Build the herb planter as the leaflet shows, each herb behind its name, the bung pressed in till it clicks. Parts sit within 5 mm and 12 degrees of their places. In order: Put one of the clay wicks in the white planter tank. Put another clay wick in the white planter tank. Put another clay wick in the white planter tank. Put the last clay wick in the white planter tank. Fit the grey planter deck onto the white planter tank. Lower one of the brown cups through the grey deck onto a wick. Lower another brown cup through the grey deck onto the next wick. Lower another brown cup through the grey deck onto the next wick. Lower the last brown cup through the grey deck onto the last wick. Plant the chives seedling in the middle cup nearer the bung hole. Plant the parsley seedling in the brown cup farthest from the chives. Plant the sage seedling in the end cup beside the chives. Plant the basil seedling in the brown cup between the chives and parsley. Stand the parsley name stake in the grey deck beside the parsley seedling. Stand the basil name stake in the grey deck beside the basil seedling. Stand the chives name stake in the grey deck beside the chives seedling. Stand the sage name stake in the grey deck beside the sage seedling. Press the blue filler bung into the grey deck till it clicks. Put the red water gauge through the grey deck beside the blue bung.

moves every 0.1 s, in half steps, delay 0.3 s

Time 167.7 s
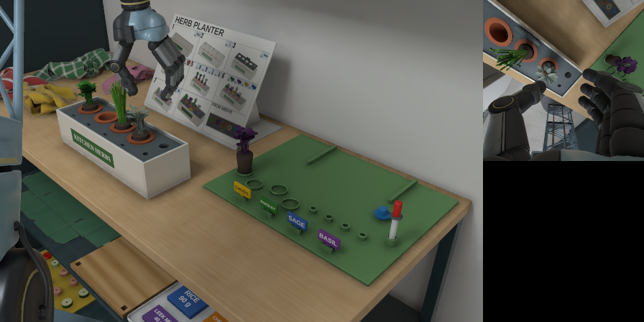C530 R455602510507600498598492482067t500454676i530544678m500544678r470544678e428488407

R602536485
R602536489
R606530495502500500500
R604528501500500502500e556524523
R588528507
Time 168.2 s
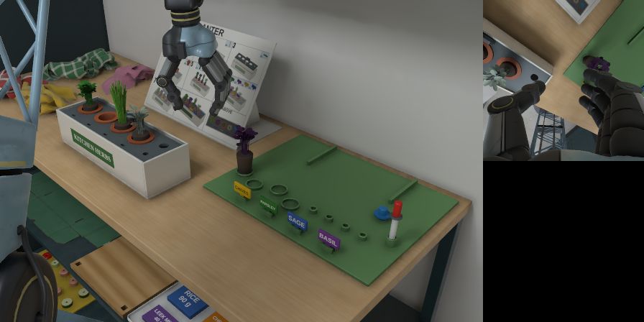C530 R482611506508600499598492482068t500453676i530545679m500545678r470545678e438490410

R568534509500502502500
R540532507
R518528502500500500500
R504518500
R500512500
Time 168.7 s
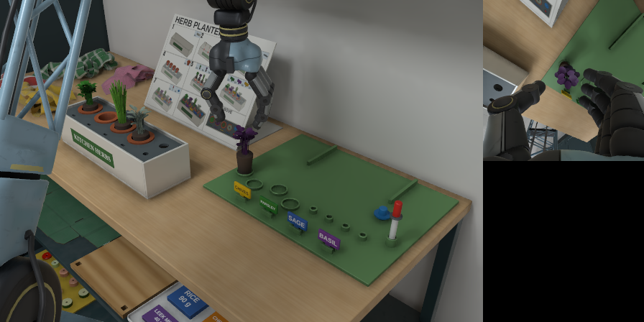C530 R500618508506600499598494482068t500453676i530545679m500545678r470545678e449496416

hold
R500502500
hold
hold
R500510498
